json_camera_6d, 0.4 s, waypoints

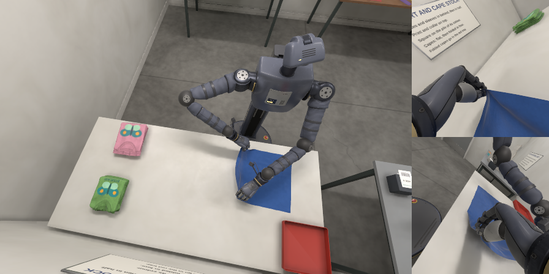R 258 57 1303, 13 45 88, 96 18 -23, 0, tips 15 46 122, 21 54 125, 4 55 124, -12 51 122, -28 53 109. L 203 357 1167, -40 64 66, 69 -27 67, 0, tips 15 -42 125, 23 -52 126, 4 -50 125, -12 -47 122, -28 -49 109. Base. Camera 1298, 1 -42 -91
{"right": {"position": [0.258, 0.057, 1.303], "rotation": [0.261, -0.874, 0.409, 0.957, 0.179, -0.228], "gripper": 0.000, "thumb": [0.015, 0.046, 0.122], "index": [0.021, 0.054, 0.125], "middle": [0.004, 0.055, 0.124], "ring": [-0.012, 0.051, 0.122], "little": [-0.028, 0.053, 0.109]}, "left": {"position": [0.203, 0.357, 1.167], "rotation": [-0.609, -0.722, 0.328, 0.686, -0.271, 0.675], "gripper": 0.000, "thumb": [0.015, -0.042, 0.125], "index": [0.023, -0.052, 0.126], "middle": [0.004, -0.050, 0.125], "ring": [-0.012, -0.047, 0.122], "little": [-0.028, -0.049, 0.109]}, "base": [0.000, 0.000, 0.000]}

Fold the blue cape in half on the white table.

{"right": {"position": [0.235, 0.064, 1.330], "rotation": [0.261, -0.874, 0.410, 0.960, 0.188, -0.210], "gripper": 0.000, "thumb": [0.017, 0.052, 0.119], "index": [0.020, 0.049, 0.122], "middle": [0.004, 0.053, 0.123], "ring": [-0.012, 0.051, 0.122], "little": [-0.028, 0.053, 0.109]}, "left": {"position": [0.180, 0.365, 1.194], "rotation": [-0.613, -0.718, 0.329, 0.684, -0.274, 0.676], "gripper": 0.000, "thumb": [0.016, -0.060, 0.119], "index": [0.020, -0.040, 0.122], "middle": [0.004, -0.046, 0.124], "ring": [-0.012, -0.047, 0.122], "little": [-0.028, -0.049, 0.109]}, "base": [0.000, 0.000, 0.000]}
